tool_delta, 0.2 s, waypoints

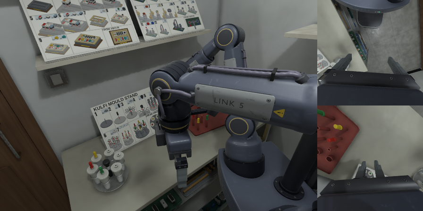R 52 563 809, -4 100 1, -39 0 -92, 24. L 16 351 296, 0 100 0, 11 0 -99, 110. Base. Camera 727, -4 51 86, 100 9 0

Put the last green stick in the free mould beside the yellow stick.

R550450509500499500500 L500500500500500500500 B500500500
